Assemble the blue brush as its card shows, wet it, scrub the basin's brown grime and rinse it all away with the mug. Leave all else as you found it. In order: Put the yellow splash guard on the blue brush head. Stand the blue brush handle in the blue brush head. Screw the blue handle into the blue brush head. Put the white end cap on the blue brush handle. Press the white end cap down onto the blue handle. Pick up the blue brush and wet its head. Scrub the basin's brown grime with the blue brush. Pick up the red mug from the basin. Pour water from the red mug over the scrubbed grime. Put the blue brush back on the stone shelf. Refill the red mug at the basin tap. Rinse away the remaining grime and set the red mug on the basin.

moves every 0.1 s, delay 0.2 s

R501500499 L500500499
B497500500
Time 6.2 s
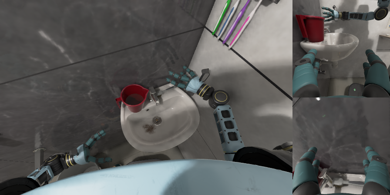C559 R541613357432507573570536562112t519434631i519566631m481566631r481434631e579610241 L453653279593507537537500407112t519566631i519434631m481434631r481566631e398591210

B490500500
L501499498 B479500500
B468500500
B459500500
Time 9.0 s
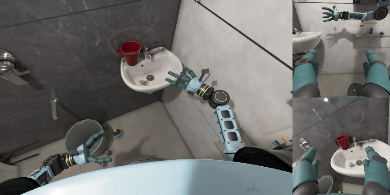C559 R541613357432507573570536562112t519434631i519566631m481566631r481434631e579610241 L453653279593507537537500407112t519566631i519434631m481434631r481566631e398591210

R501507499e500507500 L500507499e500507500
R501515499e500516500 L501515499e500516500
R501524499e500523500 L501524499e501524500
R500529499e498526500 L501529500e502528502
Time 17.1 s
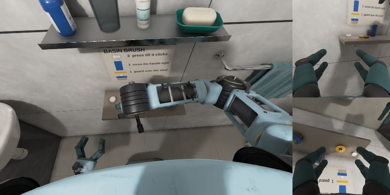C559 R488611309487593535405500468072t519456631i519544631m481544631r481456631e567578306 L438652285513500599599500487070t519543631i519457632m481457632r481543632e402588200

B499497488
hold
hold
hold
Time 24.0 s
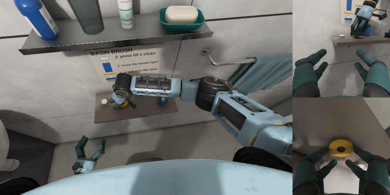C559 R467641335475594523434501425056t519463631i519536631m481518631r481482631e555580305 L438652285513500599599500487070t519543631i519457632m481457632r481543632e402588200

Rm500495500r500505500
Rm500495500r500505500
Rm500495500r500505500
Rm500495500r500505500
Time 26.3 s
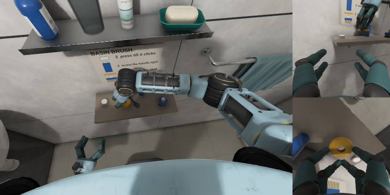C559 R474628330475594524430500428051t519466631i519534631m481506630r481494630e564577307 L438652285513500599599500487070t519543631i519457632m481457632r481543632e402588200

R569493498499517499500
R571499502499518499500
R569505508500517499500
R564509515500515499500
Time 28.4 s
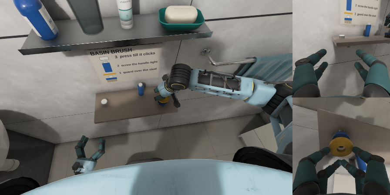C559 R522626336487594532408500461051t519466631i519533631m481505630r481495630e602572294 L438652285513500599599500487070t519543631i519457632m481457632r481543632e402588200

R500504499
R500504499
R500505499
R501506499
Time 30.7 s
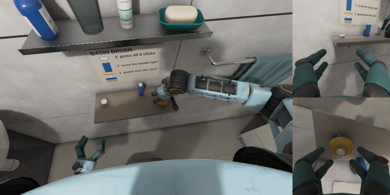C559 R522632336486594532408500461078t519452631i519546631m481533632r481467632e601574293 L438652285513500599599500487070t519543631i519457632m481457632r481543632e402588200

hold
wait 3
R501497499
R501489496
R499480494e502492503
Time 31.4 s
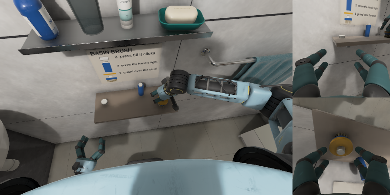C559 R522632336486594532408500461066t519459631i519541631m481541631r481459631e601574293 L438652285513500599599500487070t519543631i519457632m481457632r481543632e402588200

R493474495503501501500e499492506
R486472498505503502500e493495509
R480476501509505503500e487501510
R476481503512506503500
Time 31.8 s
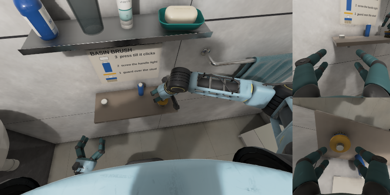C559 R521627335486593533408500461066t519459631i519541631m481541631r481459631e602572294 L438652285513500599599500487070t519543631i519457632m481457632r481543632e402588200

R475488503515508504500
R475493503517508504500
R477497502517509505500
R477499502517508505500
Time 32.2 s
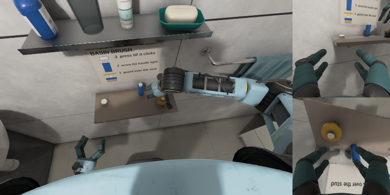C559 R514619336486588546405501468066t519459631i519541631m481541631r481459631e597573297 L438652285513500599599500487070t519543631i519457632m481457632r481543632e402588200

R475500503517509505500
R473500503517508505500
R472500503515507504500
R476500503512505503500
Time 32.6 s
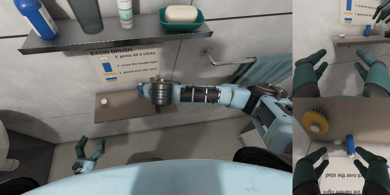C559 R505619338487576564402501478066t519459631i519541631m481541631r481459631e589579299 L438651285513500599599500487070t519543631i519457632m481457632r481543632e402588200

R485500501507503502500
hold
R499499499
hold
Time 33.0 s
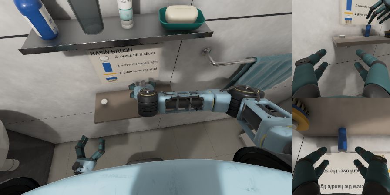C559 R497619340489565575401500486066t519459631i519541631m481541631r481459631e579583300 L438652285513500599599500487070t519543631i519457632m481457632r481543632e402588200

hold
hold
R500504504t500502500i500498500m500498500r500502500
R500508509t500508500i500493500m500493500r500507500
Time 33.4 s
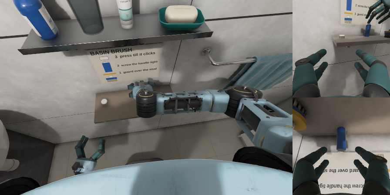C559 R496619340489564576401500486066t519459631i519541631m481541631r481459631e579583300 L438652285513500599599500487070t519543631i519457632m481457632r481543632e402588200

R499511513t500504500i500494500
R499512515t500504500i500497500m500496500r500504500
R499513515t500505500i500495500m500495500r500505500
R499513515i500495500m500495500r500505500
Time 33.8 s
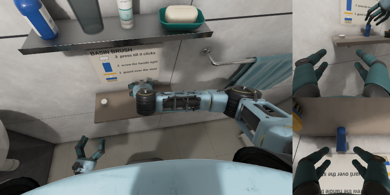C559 R496621343489564576401500486056t519464631i519536631m481535631r481465631e578584300 L438652285513500599599500487070t519543631i519457632m481457632r481543632e402588200

R499512514t500504500i500495500
R499511513t500504499i500494499m500494499r500506499
R499507508500499500500t500501500i500499500m500499500r500501500
R500503503i500499500
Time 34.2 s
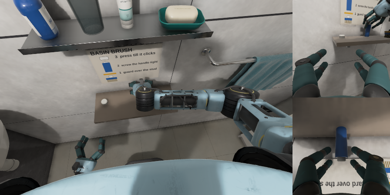C559 R495626349489564576401500486046t519469631i519531631m481531631r481469631e577584300 L438652285513500599599500487070t519543631i519457632m481457632r481543632e402588200

hold
hold
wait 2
Rt500505500i500495500m500495500r500505500
hold
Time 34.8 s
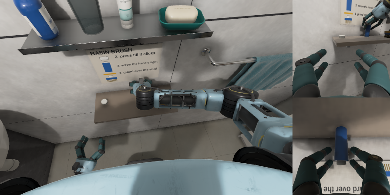C559 R495628351489565576401500485044t519469631i519530631m481530631r481470631e577584300 L438652285513500599599500487070t519543631i519457632m481457632r481543632e402588200

Rt500505500i500495500m500495500r500505500
Rt500505500i500495500m500495500r500505500
Rt500505500i500495500m500495500r500505500
Rt500505500i500495500m500495500r500505500
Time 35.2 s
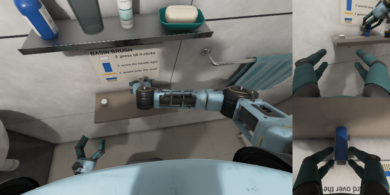C559 R495628351489565576401500485034t519475631i519525631m481525631r481475631e577584300 L438652285513500599599500487070t519543631i519457632m481457632r481543632e402588200

Rt500501500i500499500m500495500r500505500
Rm500495500r500505500
Ri500500499m500495500r500505500
Rm500495500r500505500
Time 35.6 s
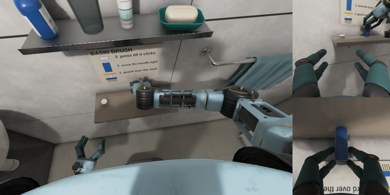C559 R495628351489565576401500485030t519477632i519523632m481519631r481481631e577584300 L438652285513500599599500487070t519543631i519457632m481457632r481543632e402588200

Rm500495500r500505500
Rm500495500r500505500
Rm500495500r500505500
Rm500495500r500505500
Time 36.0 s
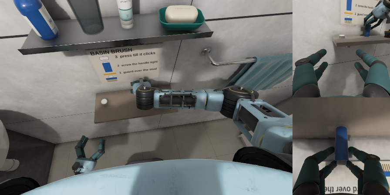C559 R495628351489565576401500485030t519477631i519524631m481514631r481486631e577584300 L438652285513500599599500487070t519543631i519457632m481457632r481543632e402588200

Rm500495500r500505500
Rm500495500r500505500
Rt500503499i500497499m500498499r500502499
Rt500507498i500491498m500493496r500507496
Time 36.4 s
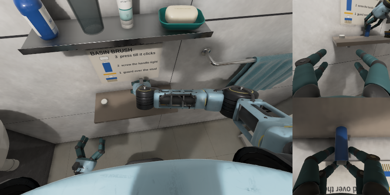C559 R495628351489565576401500485030t519477631i519524631m481508631r481492631e577584300 L438652285513500599599500487070t519543631i519457632m481457632r481543632e402588200

Rt500511497i500485496m500487493r500513493
Rt500511497i500483495m500486493r500514493
Ri500483495m500486493r500514493
hold
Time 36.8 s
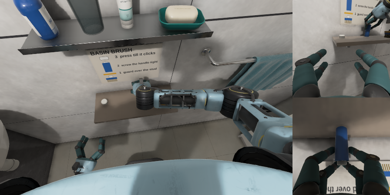C559 R495628351489565576401500485027t519480631i519523631m481506630r481494630e577584300 L438652285513500599599500487070t519543631i519457632m481457632r481543632e402588200

Ri500483494
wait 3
Le494499507
Le491499512
R502493498 L506498498
R503483496500499500500 L513497494499501500500
R507468493500497500500e512486506 L522495493
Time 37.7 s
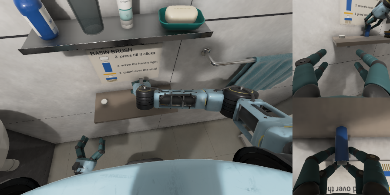C559 R495628351489565576401500485026t519480631i519523631m481506630r481494630e577584300 L438652285513500599599500487070t519543631i519457632m481457632r481543632e400588202

R511455491501495500500 L529493492499502500500
R515448490501492500500 L538491498499503501500
R518445490500489500500 L546489505498503501500e512509497
R520452490500485500500 L554487513498503501500
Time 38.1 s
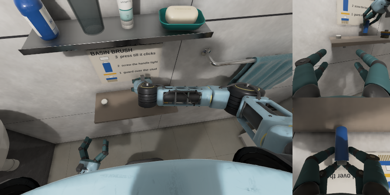C559 R496619349486564575402500482026t519480631i519522631m481506630r481494630e580581301 L445650283514501599599500486070t519543631i519457632m481457632r481543632e401588201

R521462490500482500500 L558485519498503500500
R521475489500479500500 L560484522498504500500
R520484489500478500500 L561484523497504500500
R519490490500478500500 L561485524497504501500
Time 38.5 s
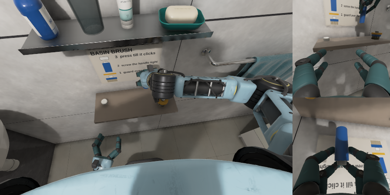C559 R502602345474564572406500466026t519480631i519522631m481506630r481494630e593572301 L462646287516503599599500484070t519543631i519457632m481457632r481543632e407593200

R518495490500478500500 L561485524497504501500
R517499491500478500500 L561485524498504501500
R517502490500478500500 L561484524498504500500
R518506490500478500500 L560485525498505500500
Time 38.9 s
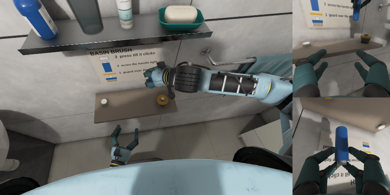C559 R508598342457565563418500443026t519480631i519522631m481506630r481494630e607564293 L483641295520507598598500480070t519543631i519457632m481457632r481543632e420600200

R519510490500478500500 L559485527497505500500
R520518490500479500500 L553486531497504500500
R521526489500481500500 L545488534497504500500
R520531490500485500500 L534490532
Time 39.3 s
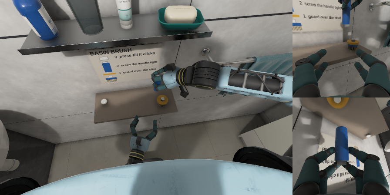C559 R514600338442565549436501423026t519480631i519522631m481506630r481494630e617558283 L504636304524509597597501476070t519543631i519457632m481457632r481543632e438605202

R516530491500489500500 L524493527498503500500
R510521493501493500500 L514496517
R504511495 L506498508
R500503497
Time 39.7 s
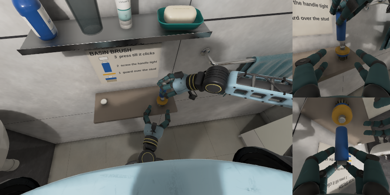C559 R521609335433564537452500412026t519480631i519522631m481506630r481494630e620555276 L517633315527511596596500473070t519543631i519457632m481457632r481543632e453607207

hold
R499500499
hold
hold
